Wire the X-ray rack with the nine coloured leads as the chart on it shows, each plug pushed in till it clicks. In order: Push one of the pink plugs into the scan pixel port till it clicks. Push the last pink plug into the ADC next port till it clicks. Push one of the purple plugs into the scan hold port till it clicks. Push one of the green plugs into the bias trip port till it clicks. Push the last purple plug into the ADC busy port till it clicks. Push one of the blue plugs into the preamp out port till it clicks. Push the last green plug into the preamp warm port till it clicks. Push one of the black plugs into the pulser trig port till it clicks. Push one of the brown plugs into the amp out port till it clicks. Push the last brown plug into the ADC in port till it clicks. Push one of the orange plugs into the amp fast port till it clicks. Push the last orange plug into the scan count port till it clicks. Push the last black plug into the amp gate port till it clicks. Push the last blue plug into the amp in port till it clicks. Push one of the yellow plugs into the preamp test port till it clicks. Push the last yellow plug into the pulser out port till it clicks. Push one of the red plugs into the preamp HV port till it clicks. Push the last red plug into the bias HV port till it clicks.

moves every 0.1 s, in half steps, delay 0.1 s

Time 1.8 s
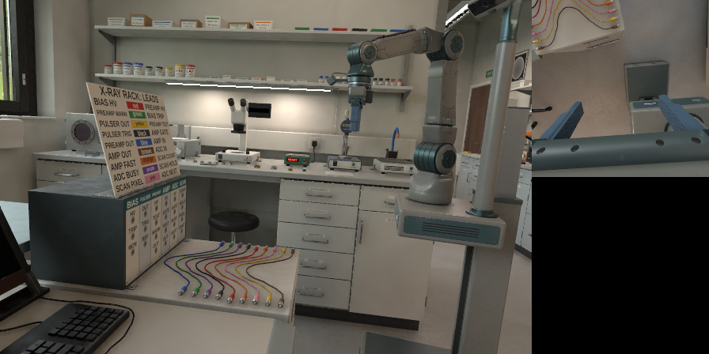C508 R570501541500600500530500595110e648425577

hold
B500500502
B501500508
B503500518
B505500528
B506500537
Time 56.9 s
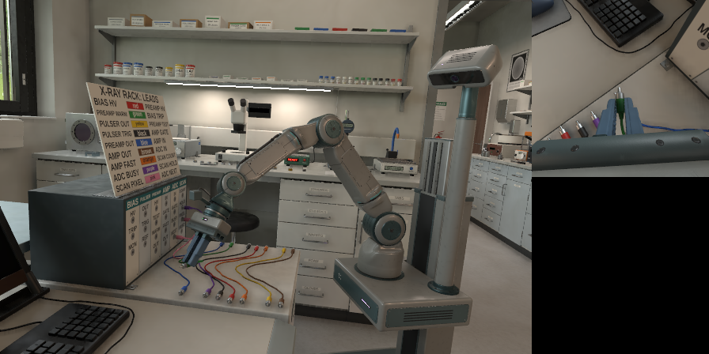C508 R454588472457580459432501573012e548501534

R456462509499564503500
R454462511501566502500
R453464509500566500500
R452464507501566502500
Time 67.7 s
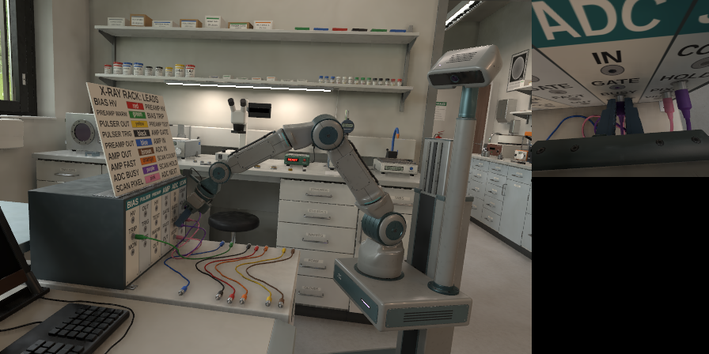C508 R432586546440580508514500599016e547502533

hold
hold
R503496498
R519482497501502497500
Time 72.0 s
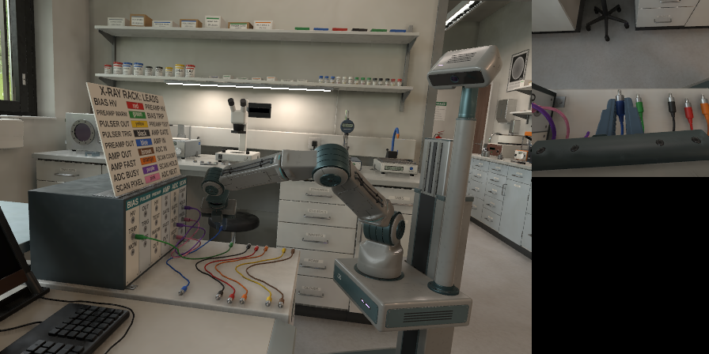C508 R466586558498579561600500503012e549520495

R461440437500434500500
R454460425500434500500
R448474417500434500500
R447486415498436501500
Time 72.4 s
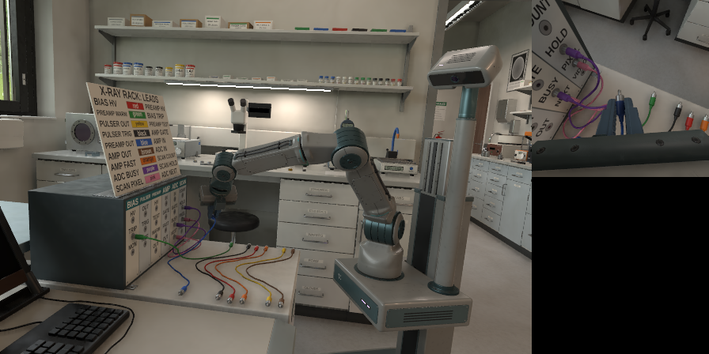C508 R457577544472579555589499546011e559510497

R447502415498436501500
R447518418498434501500
R448530419499434498500
R449536421497434499500
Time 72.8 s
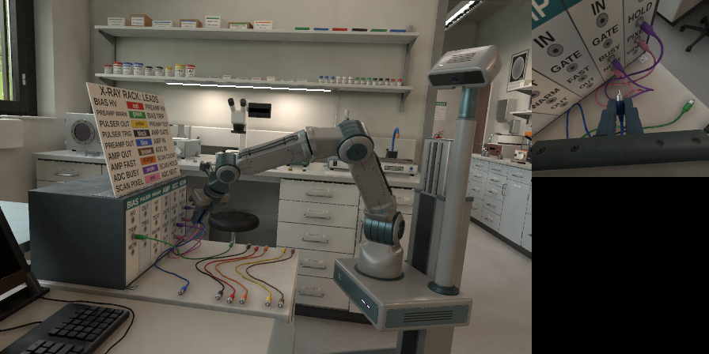C508 R445580525450580534555499584011e560507502

R450542423498434501500
R451548429498440501500
R455556441500448500500
R461558458498464501500
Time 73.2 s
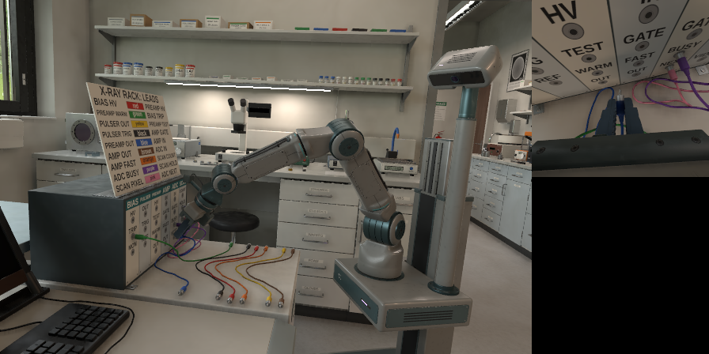C508 R436589513441580514522499598011e552507510

R473554480498482501500
R485540495
R494522502499500498500
hold
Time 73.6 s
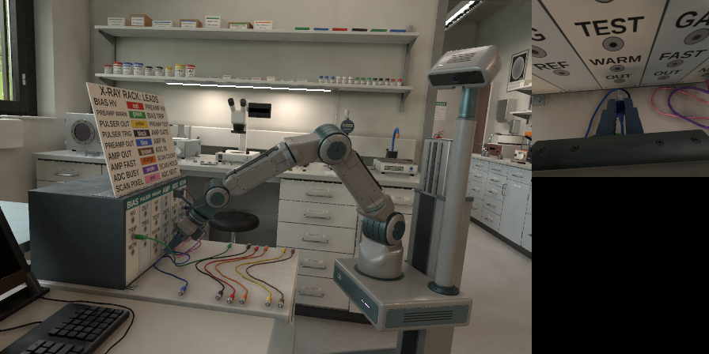C508 R433597511440580508514500599011e547510511

R500500500
hold
hold
hold
R492498503
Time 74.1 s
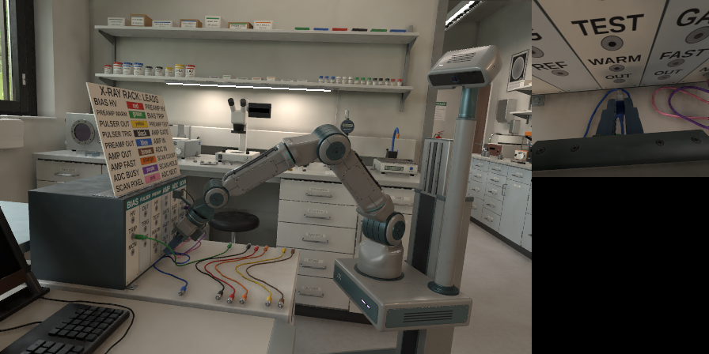C508 R433597511440580508514500599011e547510511

R483498504
R479498504
R482500502
R484498501
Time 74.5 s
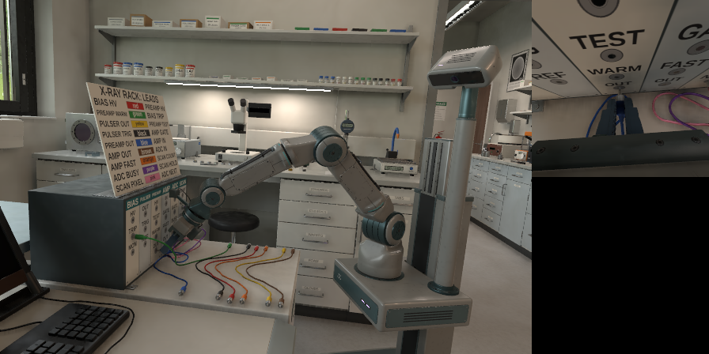C508 R429597511440580508514500599011e544512512

R481500503
R476500504
R473500503
R474500505
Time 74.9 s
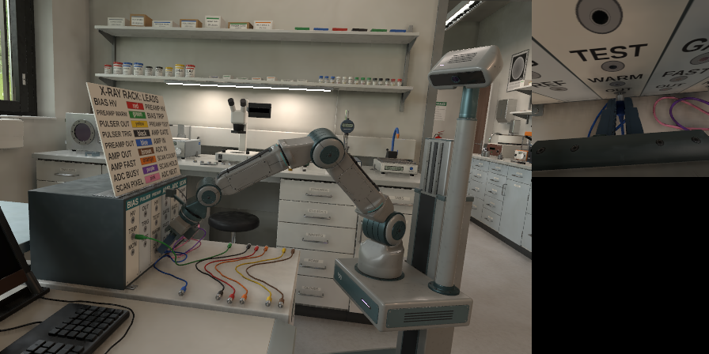C508 R427597512442581509514500599011e542514513

hold
hold
R491500504
R497500502501500504516
R498500501501500504500
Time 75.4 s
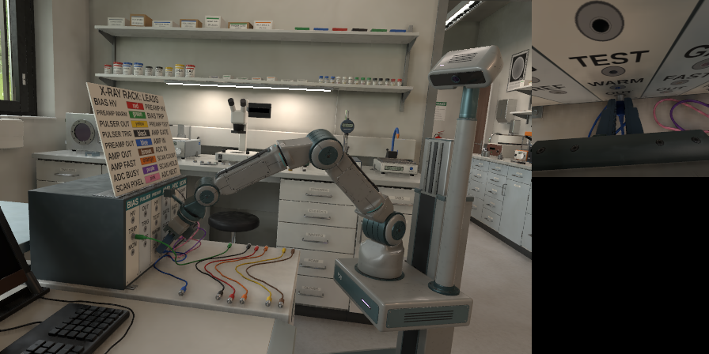C508 R426596512441580509514500599027e542514513

hold
hold
R505496497
R521480496501502497500
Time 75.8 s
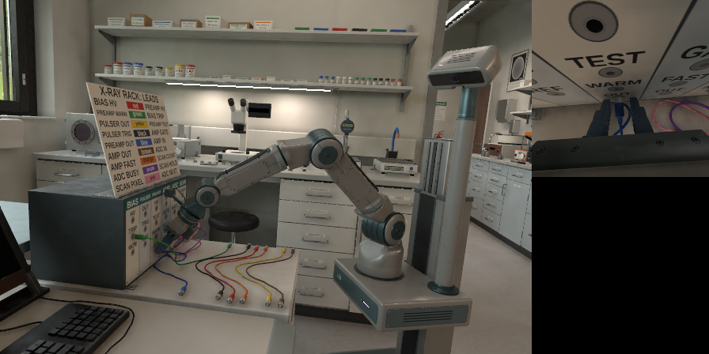C508 R426597512440580509514500599027e542514513

R542462499499506496500
R562448519501526497500
R574448540500548500500
R577452560501564502500
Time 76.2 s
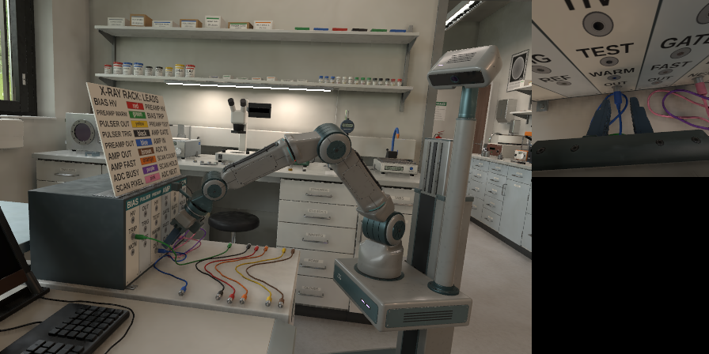C508 R438588515444581518530500595027e553507508

R577460579501568502500e557496444
R575474590503570501500
R576486591503570501500
R574504592503570501500
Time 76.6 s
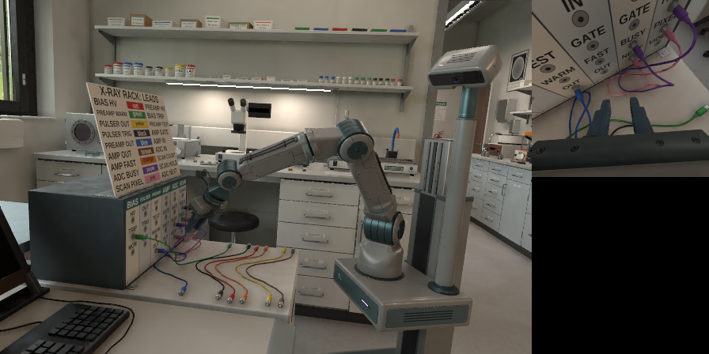C508 R453582531457580542570500572027e562507498

R575516594503570501500
R573532594503570501500
R571542587503568501500
R559554576504564499500
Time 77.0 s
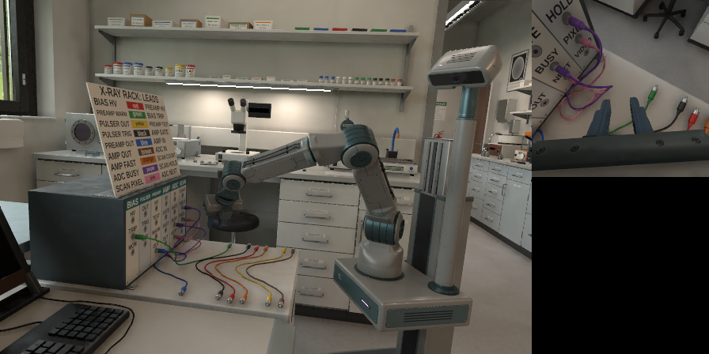C508 R466586547477579557593500537027e561513492

R546560560504556499500
R525560539502536499500
R512552518
R503532505500502500500
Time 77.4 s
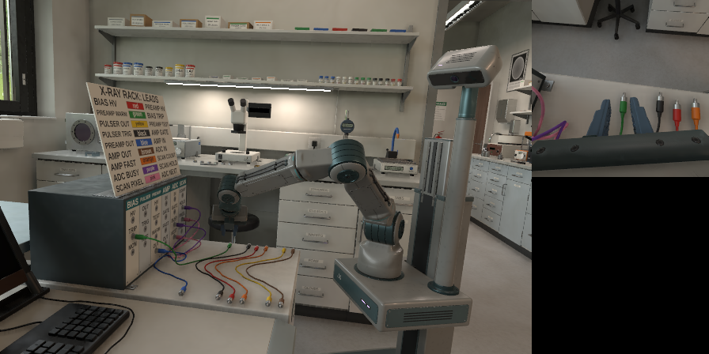C508 R474598558497578562600500505027e553522490

hold
R500500500
hold
R500500500
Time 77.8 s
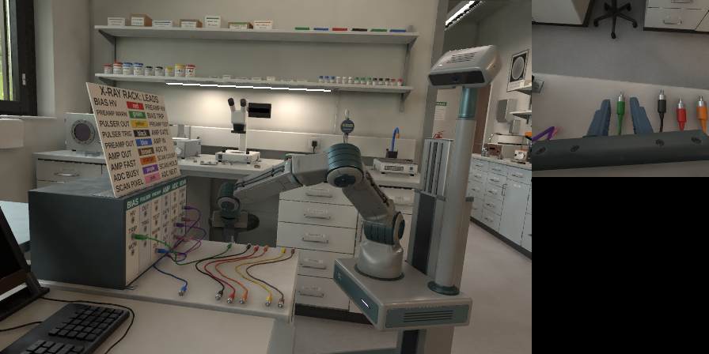C508 R474600558497578563600500505027e553522489

R499506503
R499514506497500499500
R499522506494500499500
R498524504
